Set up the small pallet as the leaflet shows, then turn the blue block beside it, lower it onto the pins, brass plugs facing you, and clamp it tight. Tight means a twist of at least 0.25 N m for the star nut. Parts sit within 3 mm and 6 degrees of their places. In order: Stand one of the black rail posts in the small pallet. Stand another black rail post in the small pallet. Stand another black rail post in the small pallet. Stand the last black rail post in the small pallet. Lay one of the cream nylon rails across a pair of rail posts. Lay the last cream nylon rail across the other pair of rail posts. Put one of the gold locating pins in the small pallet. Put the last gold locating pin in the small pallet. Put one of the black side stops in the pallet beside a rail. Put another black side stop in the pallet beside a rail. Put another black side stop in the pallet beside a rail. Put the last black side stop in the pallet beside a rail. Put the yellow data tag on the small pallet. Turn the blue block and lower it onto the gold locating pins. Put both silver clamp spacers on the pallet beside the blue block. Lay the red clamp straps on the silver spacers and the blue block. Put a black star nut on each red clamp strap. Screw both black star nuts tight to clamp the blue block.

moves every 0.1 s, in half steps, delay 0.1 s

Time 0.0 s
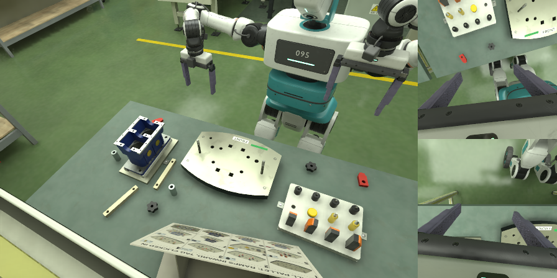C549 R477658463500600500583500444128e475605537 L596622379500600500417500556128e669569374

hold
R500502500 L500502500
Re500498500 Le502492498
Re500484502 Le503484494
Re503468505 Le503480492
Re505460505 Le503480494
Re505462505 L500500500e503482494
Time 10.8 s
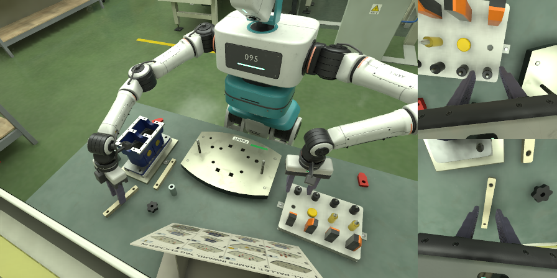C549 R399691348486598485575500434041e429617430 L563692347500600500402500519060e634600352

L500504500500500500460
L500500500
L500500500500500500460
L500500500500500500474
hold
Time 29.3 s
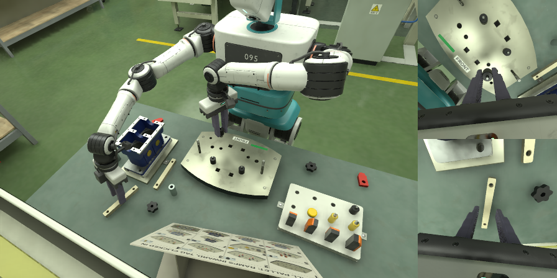C549 R399691348486598485575500434041e429617430 L498664398501600499417501444023e554579354

L500562500
L500530502
hold
hold
hold
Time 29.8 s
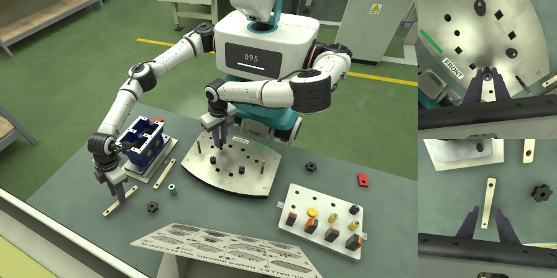C549 R399691348486598485575500434041e429617430 L497681398500600500417500444023e551586354

L500506500
L500514500e493504503
L498522500e491504505
L498524500
L500522500
L500516500
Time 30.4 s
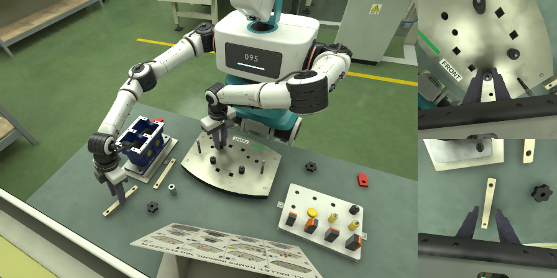C549 R399691348486598485575500434041e429617430 L497685398500600500417500444023e549588354

L500508500
hold
L500500500
hold
L500500500500500500514
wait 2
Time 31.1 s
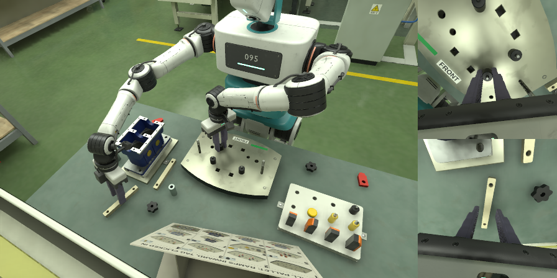C549 R399691348486598485575500434041e429617430 L497688398500600500417500444023e549589354

hold
L500496500
L500480500
L500458500
L500428500
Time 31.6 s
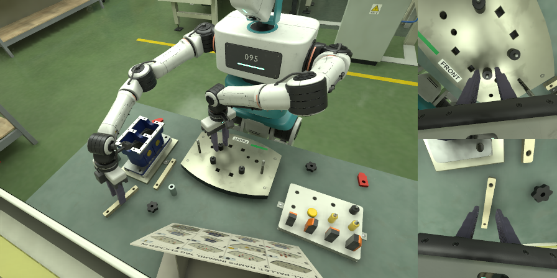C549 R399691348486598485575500434041e429617430 L497685398500600500417500444037e549588354

L507408495500500500503
L540420473
L576446450500500498506
L596470437
L605488432e624492467
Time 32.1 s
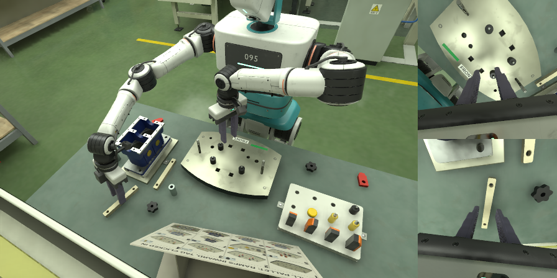C549 R399691348486598485575500434041e429617430 L508666391500600500417500444040e563578350

L607498430
L607500430
L609502431
L607502430e640526512
L607502430e640530526
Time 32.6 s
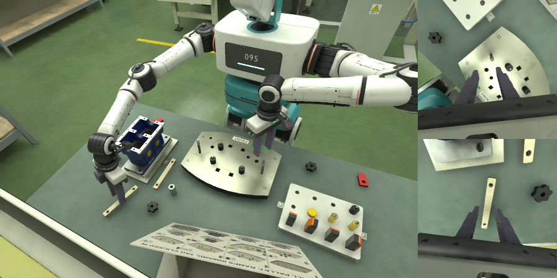C549 R399691348486598485575500434041e429617430 L537665372499600500417500444043e601581344

L607502430e638542538
L609502431e628550551
L609502431e619552561
L607502430498500498500
L607504430498500498503
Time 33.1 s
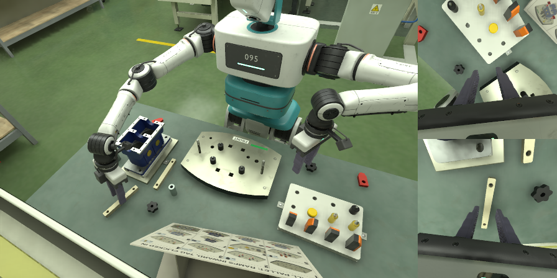C549 R399691348486598485575500434041e429617430 L566665353499600500417499444043e638593356

L609504429
L609504429
L607508430
L602516434
L582546447
